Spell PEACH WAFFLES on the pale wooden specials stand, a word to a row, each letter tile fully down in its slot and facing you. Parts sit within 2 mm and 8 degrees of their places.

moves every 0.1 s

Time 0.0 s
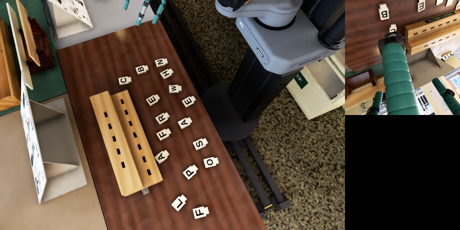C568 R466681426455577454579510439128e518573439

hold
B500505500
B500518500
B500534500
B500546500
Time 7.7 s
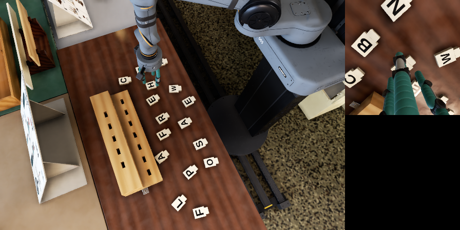C568 R475738392497600500594503533054e487607390

R501486501500500500500
hold
R501500499
hold
hold
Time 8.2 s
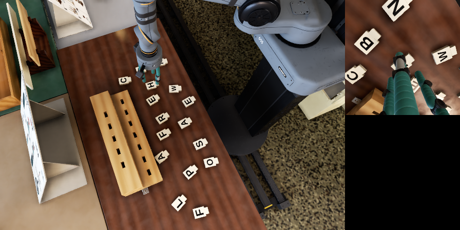C568 R475736392497600500594503533053e488604391

R500502500
R500503500
hold
hold
hold
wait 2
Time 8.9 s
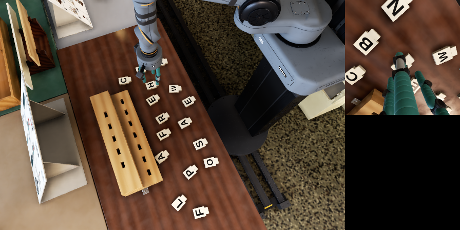C568 R475736392497600500594503533054e488604391

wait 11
R500499499
hold
R500498500
R501491501
R502482501
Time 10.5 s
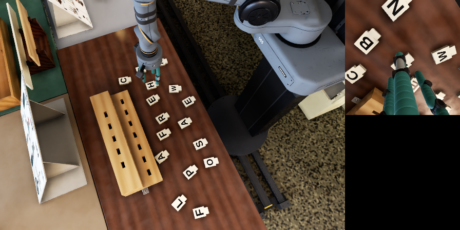C568 R475735392497600500594503533054e488602391

R502484500
R502494499
hold
hold
R500500500
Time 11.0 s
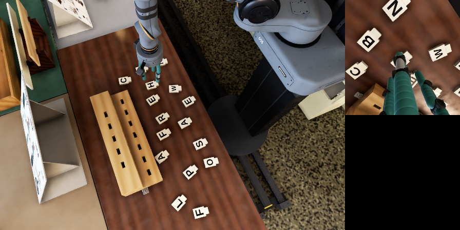C568 R475731392496600500594503533054e489599391

hold
hold
hold
hold
hold
hold
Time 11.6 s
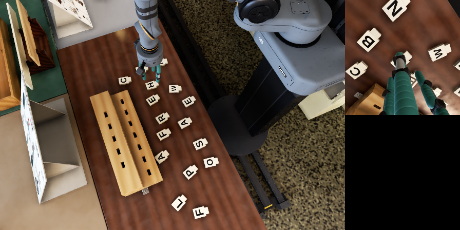C568 R475730392496600500594503533054e489598391

R499499500
hold
R500497500
R501490500
R501490500501500499500e504491501
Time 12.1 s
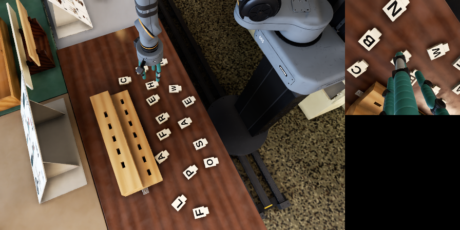C568 R475727392496600500594504533054e489596391

Re504497501
Re504502501
Re504500501
Re504500500
hold
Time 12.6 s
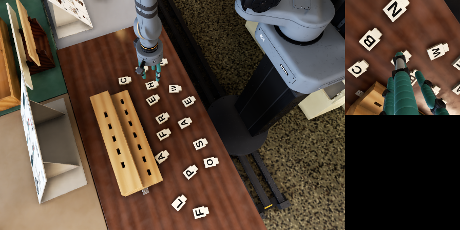C568 R476728392496600501594503533054e490596391

hold
hold
hold
R497511497
R495521496500500499500
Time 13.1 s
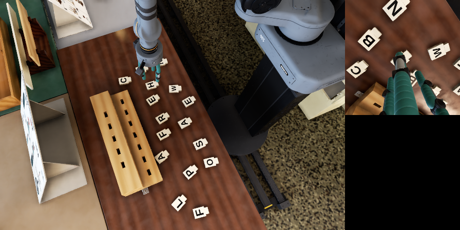C568 R475731391497600501594503533054e489597391

R493523495
R494517496500500499500
hold
R497500500
hold
